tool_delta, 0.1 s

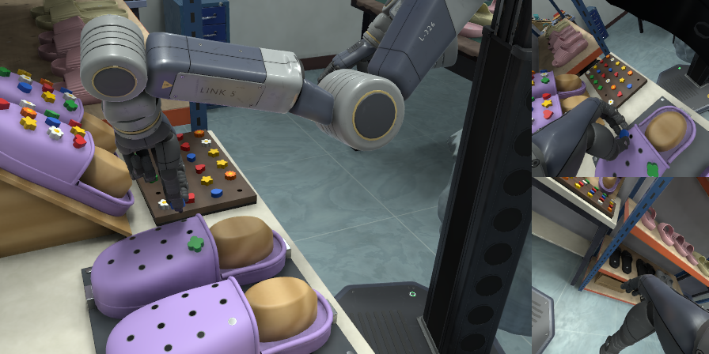R 201 511 1245, 0 100 0, -100 0 -9, 96, tips 15 -12 123, 21 106 124, 4 106 125, -13 107 122, -28 104 102. L -117 406 626, 21 96 -17, 17 -21 -96, 9, tips 15 -35 124, 24 -59 125, 6 -59 125, -10 -42 56, -22 -42 51. Base. Camera 523, 0 51 86, 100 -1 0

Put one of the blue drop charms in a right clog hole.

R500500500500500500500 L501498502500500500491t500491498i499506498m500504498r499499500l500500500 B500500500
